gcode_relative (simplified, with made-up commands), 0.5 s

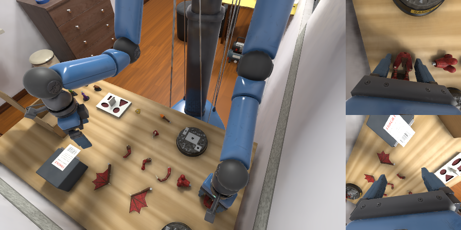R 555 -312 187, 5 -1 -100, -80 -59 -4, 94. L 640 147 26, 15 -8 -98, -48 -88 0, 63. Base. Camera 750 66 687, -54 -17 -83, -23 97 -4

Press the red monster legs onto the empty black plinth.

T2 G91 G1 X0.6 Y-0.2 Z0.1 A0.0 B0.0 C0.5 S9.3
